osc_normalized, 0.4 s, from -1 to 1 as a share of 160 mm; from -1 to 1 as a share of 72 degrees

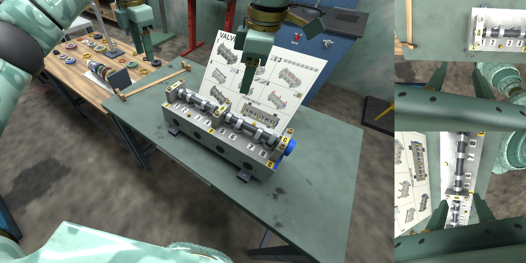R 511 -33 297, 0 1 -100, -99 11 0, 50. L 595 274 297, 0 0 -100, -59 -81 0, 50. Base. Head 12 52. Camera 153 16 532, 60 13 -79, 21 -98 0

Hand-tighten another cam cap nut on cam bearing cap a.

done
